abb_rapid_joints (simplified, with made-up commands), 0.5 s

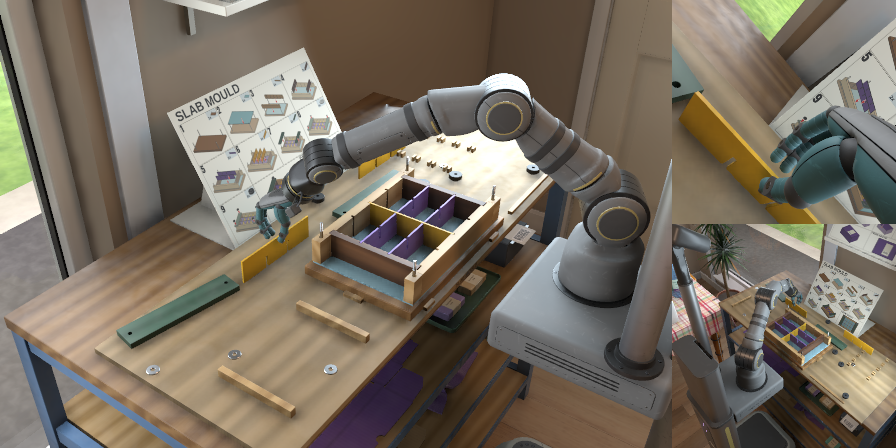R joints -27 43 3 75 -33 32 49, 598 254 68, 0 0 -100, 100 5 0, 16, tips 12 25 105, 17 54 105, 3 53 105. Torso joints 541. Base. Camera -190 1119 879, 49 -67 -56, -81 -59 -1
MoveAbsJ [-26.8,42.7,2.6,75.2,-32.8,31.9,49.1], v10, fine, tool0;
g_MoveTo 15.8;
Set_thumb [12.5,25.1,104.6];
Set_index [17.3,53.8,105.2];
Set_middle [3.1,53.3,105.1];
Set_torso [541.4];
Set_base [0.0,0.0,0.0];

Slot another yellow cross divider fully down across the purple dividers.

MoveAbsJ [-27.6,44.1,1.5,76.0,-33.5,29.9,50.7], v40, fine, tool0;
g_MoveTo 16.0;
Set_thumb [12.6,24.5,104.9];
Set_index [17.2,54.5,105.7];
Set_middle [3.1,53.1,105.0];
Set_base [0.0,0.1,0.0];
